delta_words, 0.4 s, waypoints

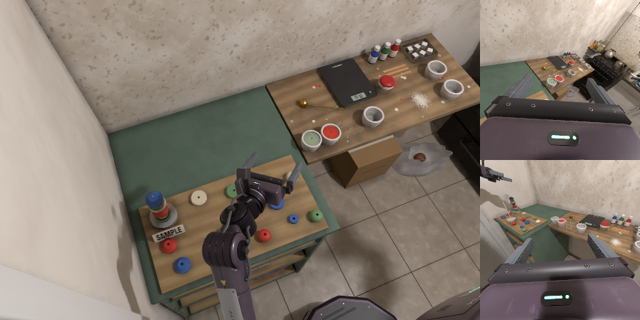R 815 906 455, -86 22 47, 47 -2 88, 110. L 94 813 424, 46 27 85, 88 -29 -38, 110. Base. Camera 2033, 0 88 47, 100 0 0

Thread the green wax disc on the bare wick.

R right 0 tipaway 0 L left 37 down 110 away 21 tipnear 7 ccw 18 tipleft 9 B500500500
